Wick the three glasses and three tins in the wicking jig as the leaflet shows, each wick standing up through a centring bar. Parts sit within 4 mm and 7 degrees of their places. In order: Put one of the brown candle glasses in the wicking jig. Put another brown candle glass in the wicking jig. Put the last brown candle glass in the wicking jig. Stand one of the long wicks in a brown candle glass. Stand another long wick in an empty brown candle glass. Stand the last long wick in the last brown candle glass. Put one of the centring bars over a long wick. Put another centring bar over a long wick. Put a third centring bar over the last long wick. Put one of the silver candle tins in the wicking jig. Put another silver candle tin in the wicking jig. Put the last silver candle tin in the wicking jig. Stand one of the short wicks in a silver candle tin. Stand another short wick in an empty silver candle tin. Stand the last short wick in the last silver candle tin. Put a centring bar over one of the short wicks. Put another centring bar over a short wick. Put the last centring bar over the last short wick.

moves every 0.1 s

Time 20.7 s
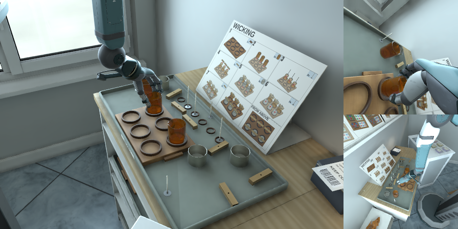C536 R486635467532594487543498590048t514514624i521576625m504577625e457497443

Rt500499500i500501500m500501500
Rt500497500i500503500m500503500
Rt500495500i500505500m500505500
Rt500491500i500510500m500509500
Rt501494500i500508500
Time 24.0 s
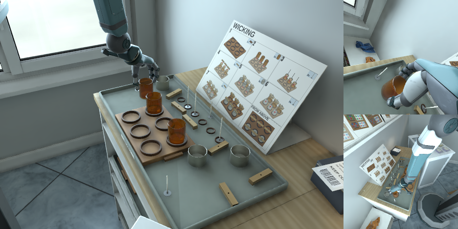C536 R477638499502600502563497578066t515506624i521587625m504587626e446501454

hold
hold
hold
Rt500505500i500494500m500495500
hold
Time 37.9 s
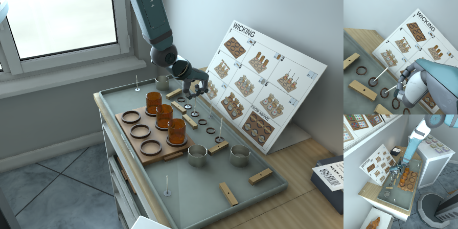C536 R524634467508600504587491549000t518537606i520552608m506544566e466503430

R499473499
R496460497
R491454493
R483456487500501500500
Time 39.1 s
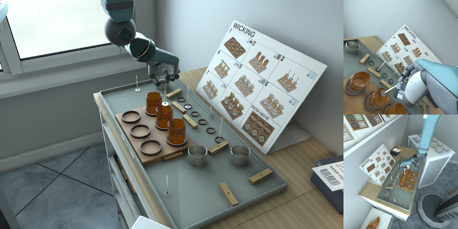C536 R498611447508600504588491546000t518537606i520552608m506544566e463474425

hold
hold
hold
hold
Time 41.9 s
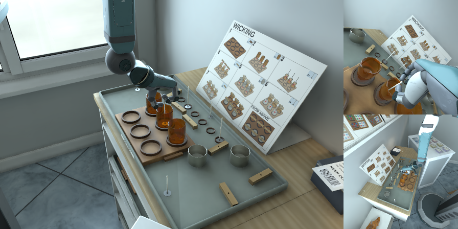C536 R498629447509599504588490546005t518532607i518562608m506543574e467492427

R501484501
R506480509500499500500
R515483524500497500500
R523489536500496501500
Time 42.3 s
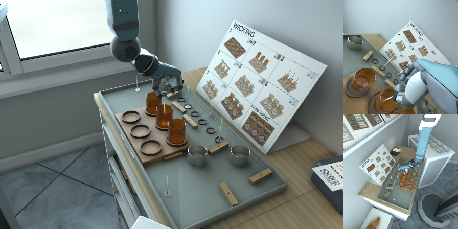C536 R502622453509599504587490549005t518532607i518562608m506543574e465485428

R526495541500496501500
R526499542500496500500
R525502541500496500500
R523506537500496500500
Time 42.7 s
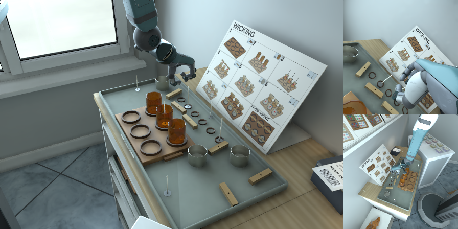C536 R513622471508600505584491554005t518532607i518562608m506543574e463488433

R519510531500497500500
R513513522
R507514512
R502511505
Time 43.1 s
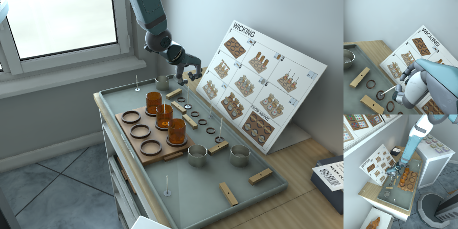C536 R518628479507600505582491556005t518532607i518562608m506543574e462497436

R500505501500500500500
hold
hold
hold
hold
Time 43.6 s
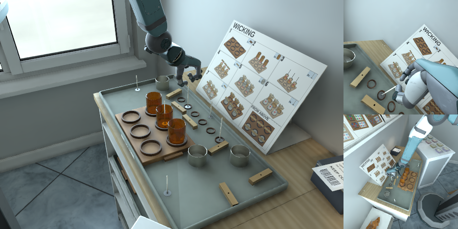C536 R518628479507600505582492556005t518532607i518562608m506543574e462498436

R500507500
R500514499
R500515499
R501511500
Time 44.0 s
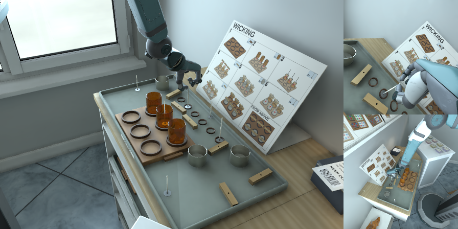C536 R518633479507600505582492556005t518532607i518562608m506543574e463502436

hold
R500502500
hold
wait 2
Rt500504500i501495500
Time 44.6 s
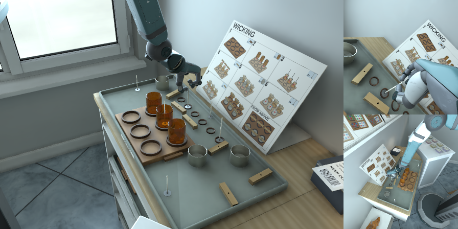C536 R518634479507600505582491556005t518532607i518562608m506543574e463504436

hold
Rt500504500i500495500
Ri500495500
Ri500495500
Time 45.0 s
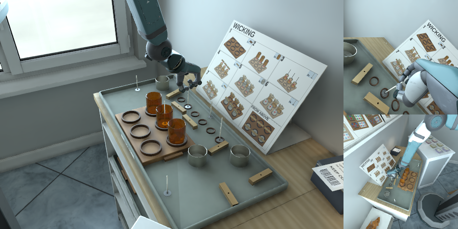C536 R518634479507600505582491556000t518537607i519556608m506543574e463504436

Rt500497499i500499499
Rt500500498i501497498m500500499
Rt500502498m500500497
Rt500503499i500497499
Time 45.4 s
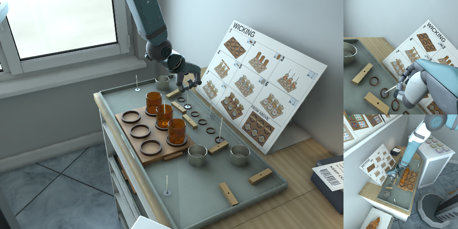C536 R518634479507600505582491556000t518537605i520552607m506543573e463504436

Rm500500497
Rm500500497
Rm500500497
Rm500500497
hold
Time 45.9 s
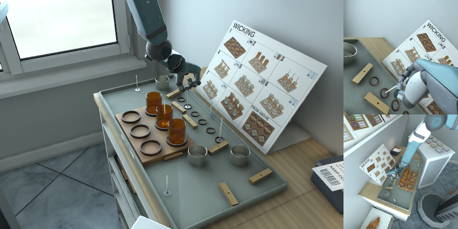C536 R518634479507600505582491556000t518537605i519552607m507543568e463504436

Ri500498499m500501498
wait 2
R499487500
R499473499t500502499
R496460498
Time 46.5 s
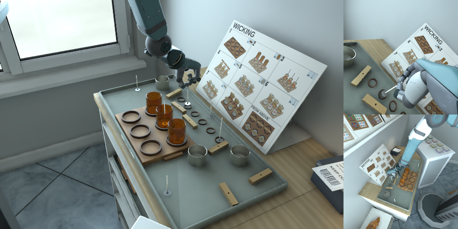C536 R518629479507600505582491556000t518537605i519552607m507544566e462499436

R490455496500499500500
R480455493
R470462488500499500500
R461476484500498500500
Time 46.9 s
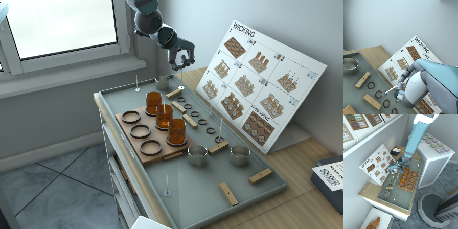C536 R512613476508600505582491557000t518537605i519552607m507544566e459479435

R455490482499497501500
R456500483
R463505485500498501500
R474509490
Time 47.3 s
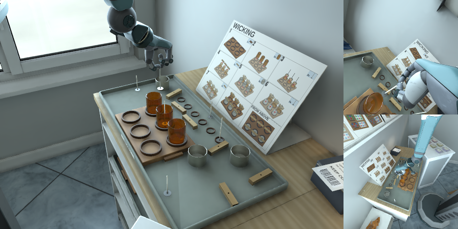C536 R493609468507600505580491560000t518537605i519552607m507544566e455473435

R484510494500499500500
R492507497
hold
hold
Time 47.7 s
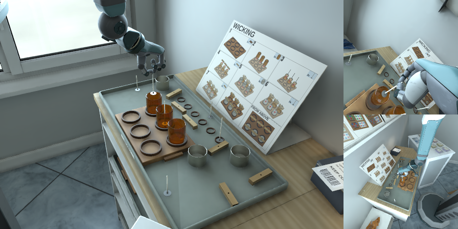C536 R488612466507600506579491560000t518537605i519552607m507544566e456475437

hold
hold
R500510500
R500521500501500499500
R499528499
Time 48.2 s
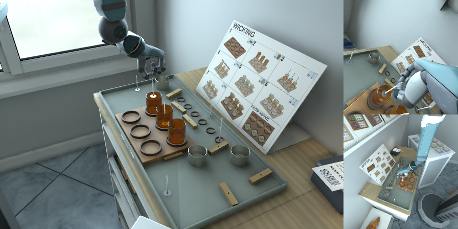C536 R488616466508600506579490560000t518537605i519552607m507544566e457479438

R499528499501500499500
R500525499501500499500
R500520500
R500515500
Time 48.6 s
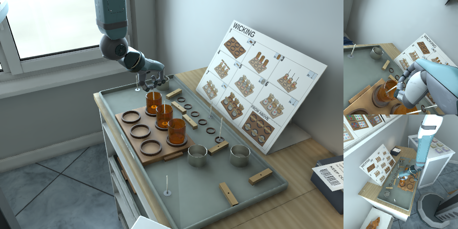C536 R488627466509599507579489560000t518537605i519552607m507544566e459490439

R500510500
hold
R500501499
hold
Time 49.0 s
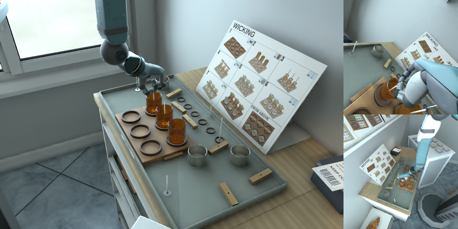C536 R488629466509599507579489560000t518537605i519552607m507544566e459492439

R500500500
Rt500502500
Rt500501500i500499500
Rt500499500i500501500
Rt500496500i500503500
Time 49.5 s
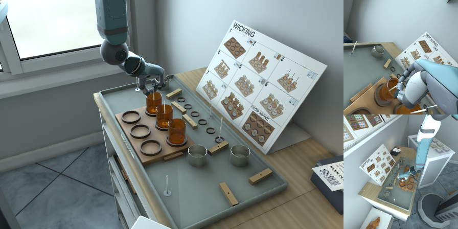C536 R488629466509599507579489560000t517536606i519552607m507544566e459492439

Rt500494500i499505500
Rt500494501i499509500m500500502
Rt500499501
Rm500498505
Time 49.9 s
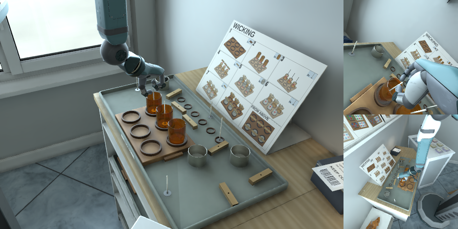C536 R488629466509599507579489560006t517532606i518561607m507544568e459492439

Rt500501500m500500505
Ri500500501m500500505
hold
R500499500
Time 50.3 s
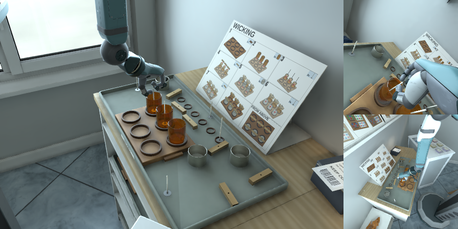C536 R488629466509599507579489560005t517532606i518562608m507544573e459492439

R500497500
R500488499
R504480497500501500500
R517480488500505500500
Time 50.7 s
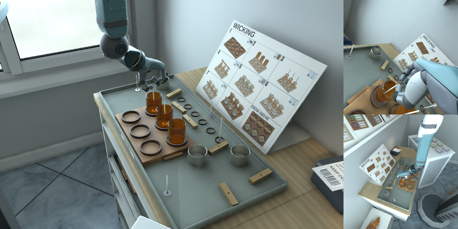C536 R490624466509599507580489559005t517532606i518562608m507544574e459488438

R532486479500508501500
R540493473499510501500
R544496471499510501500
R544498470500510500500
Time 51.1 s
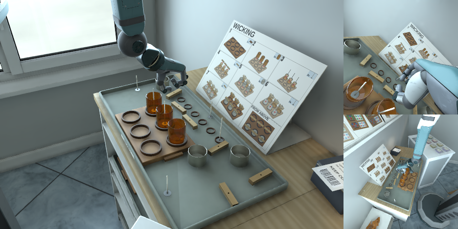C536 R507621455509600505588490547005t517532606i518562608m507544574e464484429

R544498470500510500500
R544500469499509500500
R545501469499509500500
R543504470499508500500
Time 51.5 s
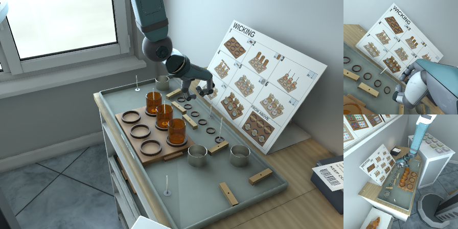C536 R525621443509600504593491535005t517532606i518562608m507544574e470487419

R542506471500508500500
R536509474500507500500
R529512478500505500500
R519514486499503500500
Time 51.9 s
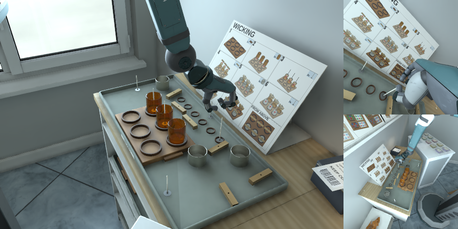C536 R539625433508600503596492526005t517532606i518562608m507544574e474494411

R510513493
R504508496500501499500
hold
hold
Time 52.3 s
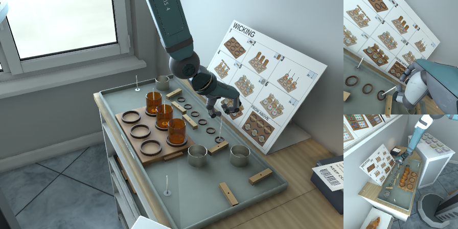C536 R541628432508600502596491525005t517532606i518562608m507544574e474498410

hold
hold
R500507500
R500514499
R499515499
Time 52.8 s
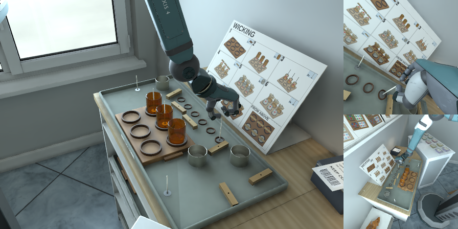C536 R541630432509600502596491526005t517532606i518562608m507544574e475501410

R500511500
hold
R500501500
hold
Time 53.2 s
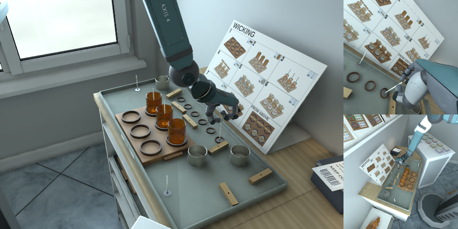C536 R541634431509600502596491525005t517532606i518562608m507544574e475504410

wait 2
Rt500505500i500495500
hold
Ri500494500
Ri501494500
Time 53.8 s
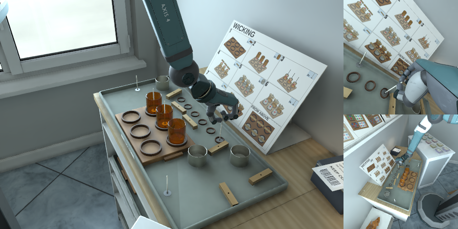C536 R541634431509600502596491525000t517537606i518556608m507544574e475504410

Ri501494499
Rt500497500i500499499
Rt500500499i500498498m500500499
Rm500500497
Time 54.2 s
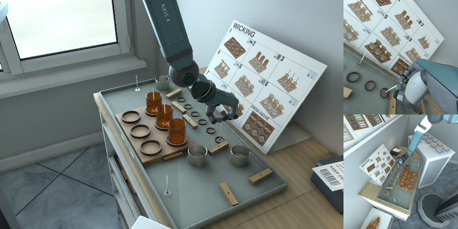C536 R541634431509600502596491525000t517536606i519552607m507544573e475504410

Rt501502499i501497499
Rm500500497
Rt500502499m500500497
Rm500500497
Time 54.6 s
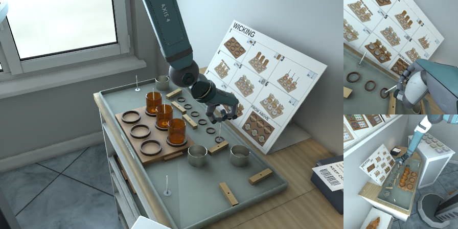C536 R541634431509600502596491525000t518537606i520551607m507544569e475504410

Ri500498499m500500497
hold
hold
R500487500
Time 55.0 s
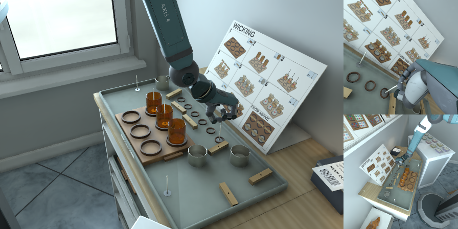C536 R541634431508600502596491526000t517537606i520551607m507544567e475504410

R499473500
R495460499
R488454498
R477455497500499501500
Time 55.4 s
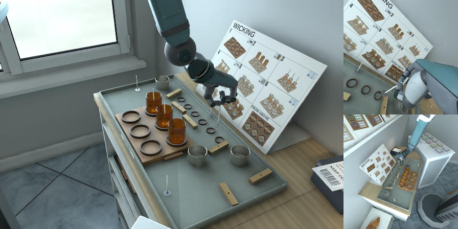C536 R539619431509600503596491526000t517537606i520551607m507544567e473489410

R466462496
R455477494500499501500
R450491494500498500500
R452500494
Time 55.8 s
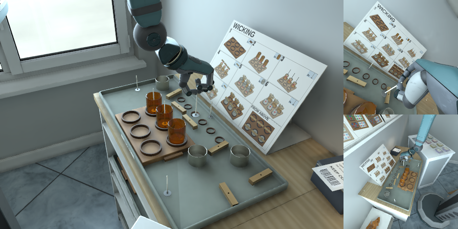C536 R519608428509600503596490528000t517537606i520551607m507544567e468473410

R458505495500498501500
R470509497
R482510498
R492507499
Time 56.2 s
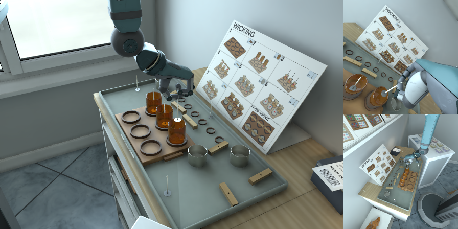C536 R507611427508600503595491529000t517537606i520551607m507544567e468473411

hold
hold
hold
hold
R500510500500499499500
